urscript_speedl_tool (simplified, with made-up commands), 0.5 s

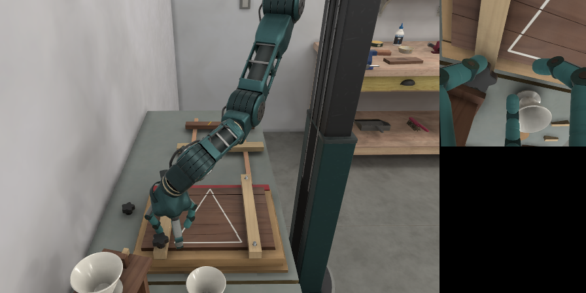R -116 625 613, 3 100 5, 97 -2 -23, 61, tips 0 -44 153, 31 18 150, -31 18 150. Base. Camera 739, 0 52 86, 100 1 0

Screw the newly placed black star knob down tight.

speedl(in_tool([-0.017, -0.047, 0.005, 0.01, -0.07, -0.09]), a=5)
rq_move(105)
set_thumb([0.000, -0.001, 0.000])
set_index([0.000, 0.000, 0.000])
set_middle([0.000, 0.000, 0.000])
set_base([0.000, 0.000, 0.003])
